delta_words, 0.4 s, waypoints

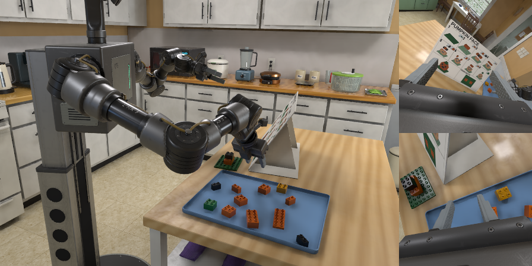R 212 443 1008, 35 81 47, 80 0 -60, 49. L 107 218 1471, 90 28 -34, -21 -40 -89, 110. Camera 537, 1 32 95, 100 -2 0

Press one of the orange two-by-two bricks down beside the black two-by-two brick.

R right 23 down 25 near 57 tipnear 1 cw 5 L right 0
